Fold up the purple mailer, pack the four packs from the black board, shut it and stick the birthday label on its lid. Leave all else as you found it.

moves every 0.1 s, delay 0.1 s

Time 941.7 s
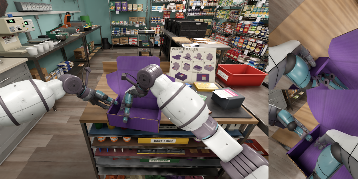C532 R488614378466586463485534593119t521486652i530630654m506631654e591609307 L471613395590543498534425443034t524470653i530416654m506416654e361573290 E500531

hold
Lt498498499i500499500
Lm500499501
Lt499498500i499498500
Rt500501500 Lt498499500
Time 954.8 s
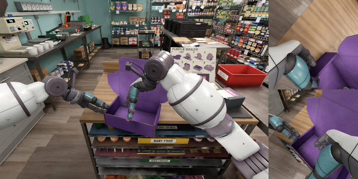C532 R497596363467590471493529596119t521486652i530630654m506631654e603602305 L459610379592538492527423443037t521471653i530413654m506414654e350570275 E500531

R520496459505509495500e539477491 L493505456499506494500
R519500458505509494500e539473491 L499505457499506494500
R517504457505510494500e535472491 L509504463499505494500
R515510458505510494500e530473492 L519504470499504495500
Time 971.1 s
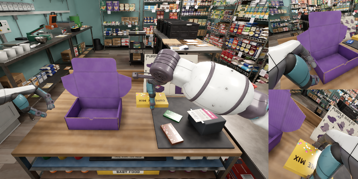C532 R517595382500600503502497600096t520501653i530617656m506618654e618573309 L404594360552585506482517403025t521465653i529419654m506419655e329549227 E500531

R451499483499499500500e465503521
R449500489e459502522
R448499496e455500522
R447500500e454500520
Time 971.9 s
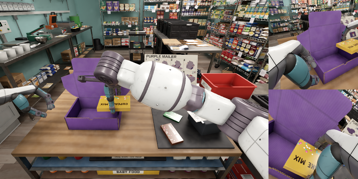C532 R471596378501600501501499600096t520501653i530617656m506618654e579573325 L404594360552585506482517403025t521465653i529419654m506419655e329549227 E500531

R453511507e458502507
R460519507t501511501e465507503
R469528507e474512500
R479540505e485519496
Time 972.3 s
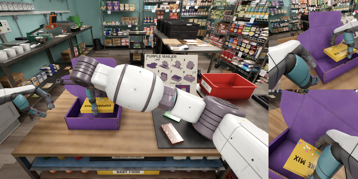C532 R454604381501600501501499600096t521501653i530617656m506618654e563576327 L404594360552585506482517403025t521465653i529419654m506419655e329549227 E500531

R488547504e494523493
R496541502e500520493
R500525500e503515495
R501512500e504507498
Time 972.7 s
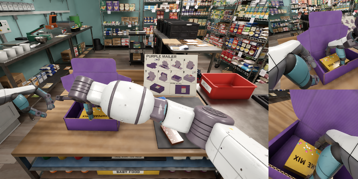C532 R450620382501600502501498600096t521501653i530617656m506618654e560583325 L404594360552585506482517403025t521465653i529419654m506419655e329549227 E500531

R501509499
R500507500
R500503500
hold
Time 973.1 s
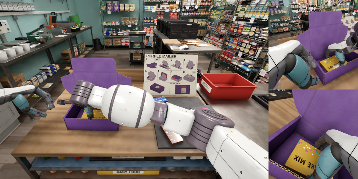C532 R450623382500600502501498600096t521501653i530617656m506618654e561585325 L404593360552585506482517403025t521465653i529419654m506419655e329549227 E500531

hold
hold
R500501500t500508501i500495500m500497500
R500498501t500503500i500498500m500499500
R500479501t501500500i500501500m500501500
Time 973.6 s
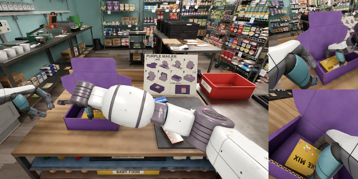C532 R450623382500600502501498600096t521500653i530617655m506618654e561585325 L404593360552585506482517403025t521465653i529419654m506419655e329549227 E500531

R501458500t500499500e500480506
R504450498i500501500m500501500e503474507
R510453496t500499500i500501500m500501500e507476506
R518463494500498500500t500494500i500505500m500504500e516482504
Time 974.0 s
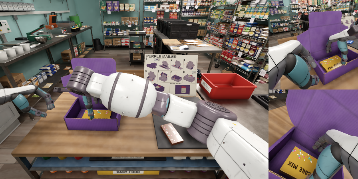C532 R452604382500600503500497600099t521499653i530618655m506619654e562576328 L404594360552585506482518403025t521465653i529419654m506419655e329549227 E500531

R526472493500496500500t500494500i500506500m500504500
R531482493499492500500
R533489493499489500500t500498500i500500499
R533495494499486500500i500500499
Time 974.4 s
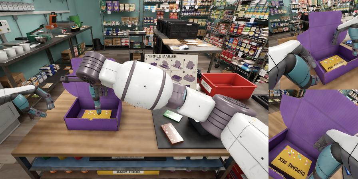C532 R465595379499600503489497599110t521493653i530624655m506623654e576573326 L404593360552585506482518403025t521465653i529419654m506419655e329549227 E500531

R531499496499484499500i500500499
R530500497499482500500e542498488
R530501497499482500500
R531501497500482500500
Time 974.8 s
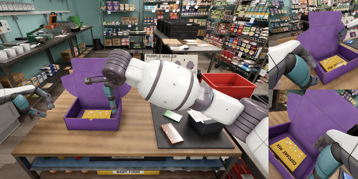C532 R478594377500600503464498593110t521492653i530623654m506623654e594573321 L404594360552585506482518403025t521465653i529419654m506419655e329549227 E500531

R531501497499482500500
R531500497499482501500
R530500497499482501500
R530501497499482500500
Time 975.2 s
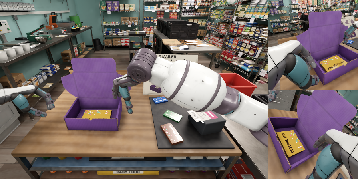C532 R491594375499600503440497580110t521492653i530623654m506623654e610574314 L404594360552585506482518403025t521465653i529419654m506419655e329549227 E500531

R530501497499482500500
R530501497499482500500e528497483
R529501498499483500500
R518500499499490500500
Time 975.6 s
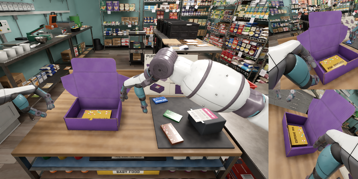C532 R504594374499600502421498561110t521492653i530623654m506623654e622573307 L404593360552585506482518403025t521465653i529419654m506419655e329549227 E500531

R506501500
hold
hold
hold
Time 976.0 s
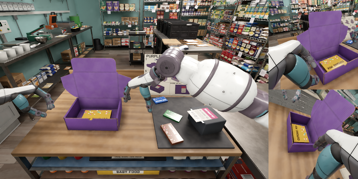C532 R505594374499600501420498559110t521492653i530623654m506623654e623573306 L404594360552585506482517403025t521465653i529419654m506419655e329549227 E500531

hold
Rm500499500
Rt500499500i497502500m500482498
Rt501496499i495504499m501450480
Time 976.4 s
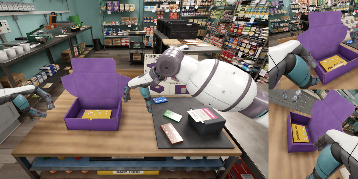C532 R505594374499600501420498559109t521492653i529624654m506617654e622573306 L404593360552585506482517403025t521465653i529419654m506419655e329549227 E500531

Rt500495499i493505499m502438453
Rt500495499m502458447
Ri497502499m502484468
Rm501496489
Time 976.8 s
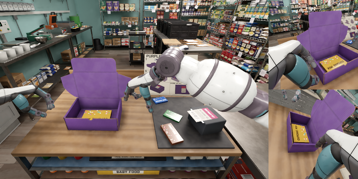C532 R505594374499600501420498559085t521487652i522629653m508555600e623573306 L404593360552585506482517403025t521465653i529419654m506419655e329549227 E500531

Rm500499493
hold
hold
hold
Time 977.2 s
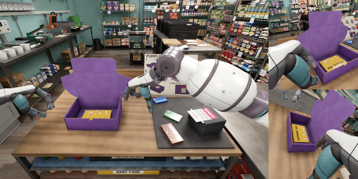C532 R505594374499600501420498559085t521486652i522629653m508555593e623573306 L404593360552585506482517403025t521465653i529419654m506419655e329549227 E500531

hold
R509500495500492500500t500508502i499490502
R519500491500485500500t500512502i499487502
R523501489500483501500t500513501i500486501
R523501489499482501500t500512500i500489500
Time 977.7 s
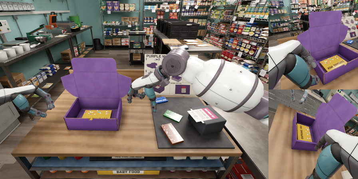C532 R512595371498600502411498545067t521498654i521616655m508555593e627574302 L404593360552585506482518403025t521465653i529419654m506419655e329549227 E500531

R522501489499482500500t500510500i500495500
R522501490499483499500t500504500i500496500
R522502489499483499500
R523501489499482500500t500504500i501494500m500500499
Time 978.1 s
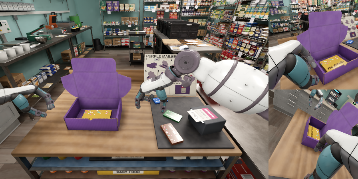C532 R521595366498600501402498520056t522506653i521609654m508555593e632574298 L404594360552585506482518403025t521465653i529419654m506419655e329549227 E500531

R523501489499482500500t500501500i500499500m501500500e508498493
R522501489499482500500t500501500e507497494
R522501490499483499500m500500501
R522502489499483499500
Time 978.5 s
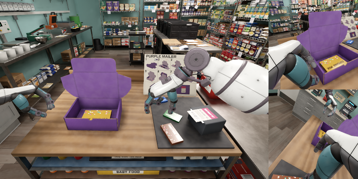C532 R531595361498600501400498494053t522507653i521608654m509554593e636574294 L404594360552585506482518403025t521465653i529419654m506419655e329549227 E500531

R522504489499484499500
R523509489499486499500
R522518490499489500500
R519527491499492500500
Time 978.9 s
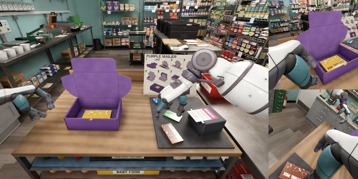C532 R540600356498600501404498473053t522508653i521608654m508555593e639576290 L404594360552585506482518403025t521465653i529419654m506419655e329549227 E500531

R513536493e507510488
R508539496499498499500e505510490
R503526498
hold
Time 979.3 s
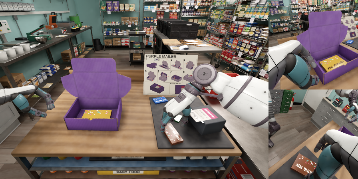C532 R544614354498600499405498469053t522508653i521608654m508555593e641580286 L404594360552585506482517403025t521465653i529419654m506419655e329549227 E500531

R500501500
hold
hold
hold
R500503501
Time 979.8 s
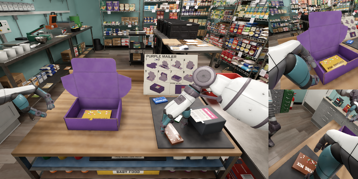C532 R544614354499600499405499469053t522508653i521608654m508555593e641580286 L404594360552585506482517403025t521465653i529419654m506419655e329549227 E500531

R500508502
R501513503500501500500
R501514503
R501514502
